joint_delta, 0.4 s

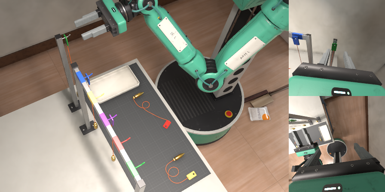R joints 117 25 -99 81 -66 97 -125, 629 -113 531, 0 0 -100, 0 -100 0, 110. L joints 31 2 -34 111 -31 -69 38, 696 64 413, 99 7 -11, 7 -100 1, 44. Torso joints 767. Camera 831 674 1123, -26 -41 -87, -91 42 7

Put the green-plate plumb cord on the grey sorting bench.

L517505516460516530505500
